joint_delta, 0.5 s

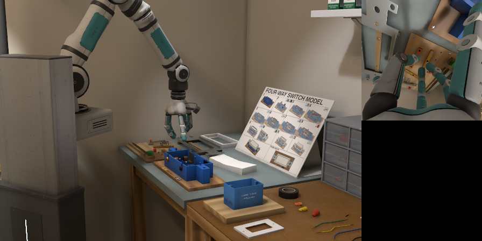R joints 26 25 120 2 36 -143, 466 -189 81, 0 2 -100, -43 90 2, 20, tips 0 -19 147, 112 -36 130, 11 14 146, -11 15 146, -109 -35 133. Torso joints 777. Base. Camera -1103 -1153 521, 84 51 -20, 52 -86 -1

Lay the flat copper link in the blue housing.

R471550479476469280501t500501500i502499498m500500500r500500501l496499496 B500500500
